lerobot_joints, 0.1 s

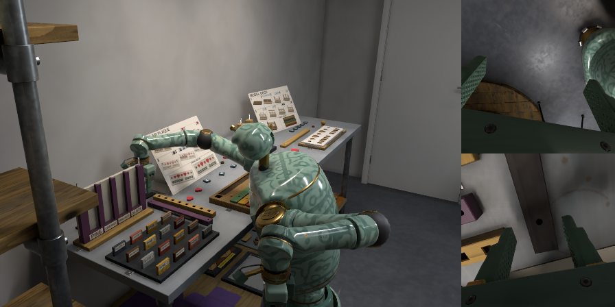R joints 128 34 -110 60 -107 107 -66, 684 -307 49, 0 0 -100, 82 -57 0, 52. L joints 87 147 -60 119 154 -116 17, 175 562 123, 0 0 -100, 0 -100 0, 110. Torso joints 128. Base. Camera 266 1349 839, 2 -94 -35, -100 -2 0
{"right_j1.pos": 127.8, "right_j2.pos": 34.3, "right_j3.pos": -110.2, "right_j4.pos": 60.3, "right_j5.pos": -107.0, "right_j6.pos": 107.4, "right_j7.pos": -66.4, "right_grip.pos": 48, "left_j1.pos": 87.1, "left_j2.pos": 147.5, "left_j3.pos": -59.8, "left_j4.pos": 119.2, "left_j5.pos": 154.3, "left_j6.pos": -116.5, "left_j7.pos": 17.0, "left_grip.pos": 100, "t1.pos": 128.5, "forward.pos": 0.0, "left.pos": 0.0, "turn_left.pos": 0.0}

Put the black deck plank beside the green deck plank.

{"right_j1.pos": 125.3, "right_j2.pos": 34.9, "right_j3.pos": -109.5, "right_j4.pos": 61.5, "right_j5.pos": -107.2, "right_j6.pos": 104.6, "right_j7.pos": -64.3, "right_grip.pos": 48, "left_j1.pos": 87.2, "left_j2.pos": 147.5, "left_j3.pos": -59.8, "left_j4.pos": 119.3, "left_j5.pos": 154.1, "left_j6.pos": -116.4, "left_j7.pos": 17.1, "left_grip.pos": 100, "t1.pos": 128.5, "forward.pos": 0.0, "left.pos": 0.0, "turn_left.pos": 0.0}
